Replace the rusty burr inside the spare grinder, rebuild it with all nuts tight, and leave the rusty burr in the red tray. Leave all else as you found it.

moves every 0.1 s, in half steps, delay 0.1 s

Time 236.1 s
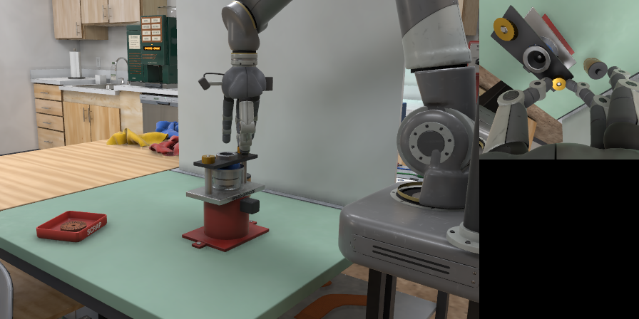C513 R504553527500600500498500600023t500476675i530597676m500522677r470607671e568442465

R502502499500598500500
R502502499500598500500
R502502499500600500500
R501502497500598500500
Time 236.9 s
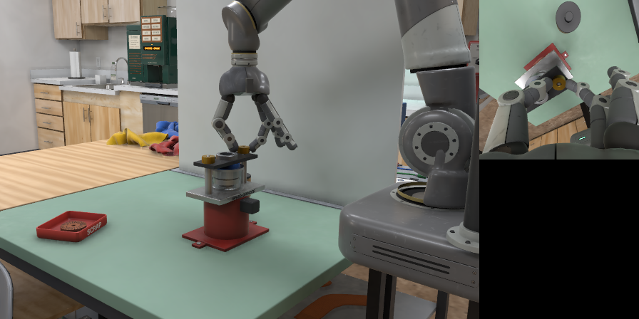C513 R504554527500600500600500509023t500476675i530597676m500522677r470607671e567442464

R501502497500598500500
R501502497500598500500t500505499m500492498r500501500
R501502497500598500500t500501500m500499500
R499502498500590500500t500499500m500501500
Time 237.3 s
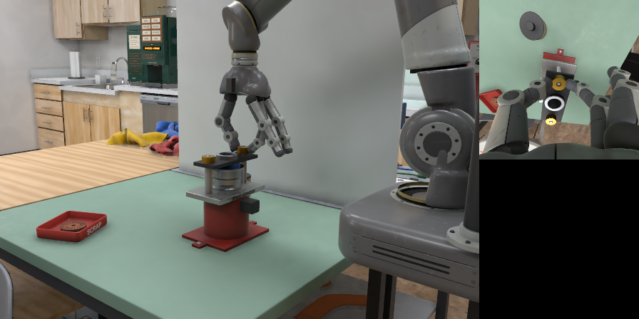C513 R504554527500600500579500439023t500475675i530597676m500522678r470607671e566442464

R499502498500554500500t500497500m500503500
R500502500500508500500t500497500m500503500r500499501
R500500500500456500500r500498502
R500500500500420500500i500505497m500502500r500503498
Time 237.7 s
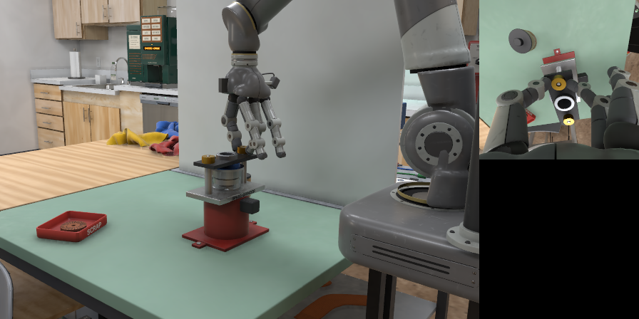C513 R504554527500600500561500421029t500472676i530597676m500525678r470607671e566442463

R500498500500406500500t500499500i500516491m500502500r500510493
R500494500500404500500i500517490r500510493
R500492500500404500500t500499500i500516489r500509493
R500494500500404500500i500512491m500501500r500507495
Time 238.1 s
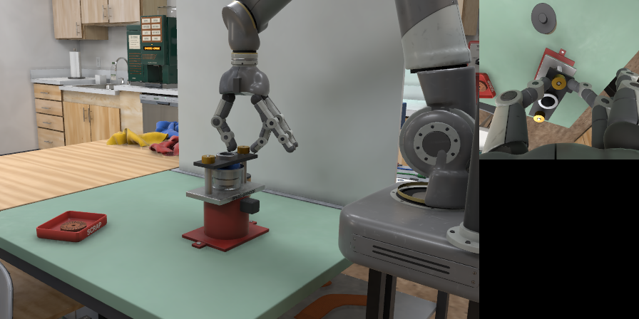C513 R504553527500600500598500480032t500471676i530611668m500527678r470615665e567442464

R500496500500404500500i500511491
R500498500500404500500r500505496
R500500500500404500500r500506495
R500500500500404500500i500502498
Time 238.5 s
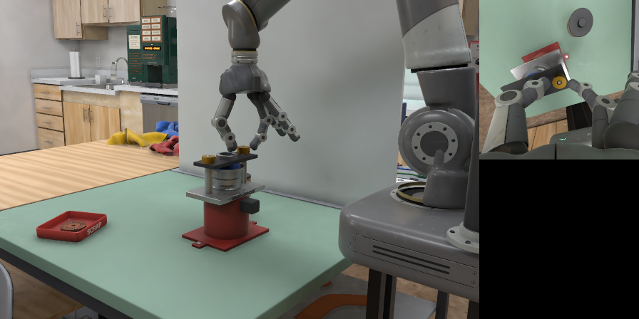C513 R504552527500600501586500551034t500471676i530623658m500527678r470621660e568442464

R500500500500404500500
R500500500500404500500
R500500500499404498500
R502500499499404498500
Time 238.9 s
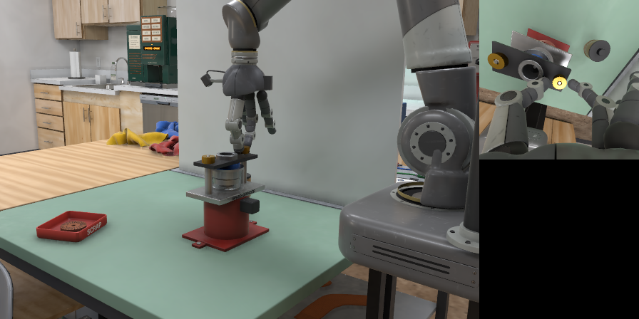C513 R503552527500600500528500596033t500471676i530624657m500527678r470624658e568442464

R500502500500404500500
R500506500500404500500
R500508500500404500500
R500506500500404500500
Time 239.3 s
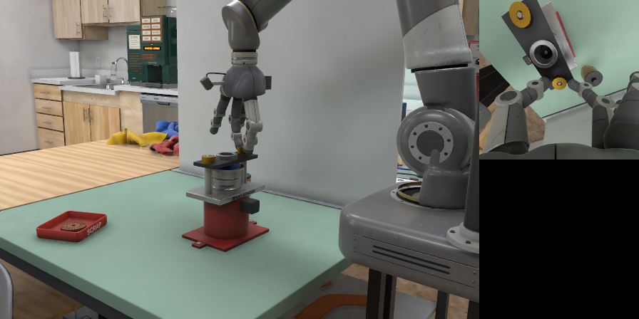C513 R503553527500600500456500590033t500471676i530625657m500527678r470624657e568442465

R503502501500406500500
R500500500500404500500
R500500500500404500500
R500500500500404500500t500505500m500495500
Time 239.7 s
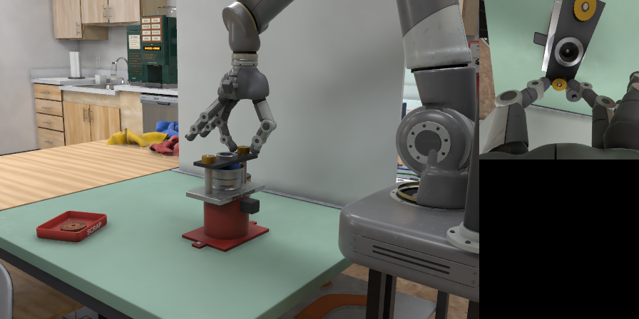C513 R504554527500600500407500536033t500471676i530625657m500527678r470624657e568442466

R500500500500404500500
R501500502500410500500
R500500500500446500500t500501500m500499500
Rt500502499i500498502m500496499r500499500
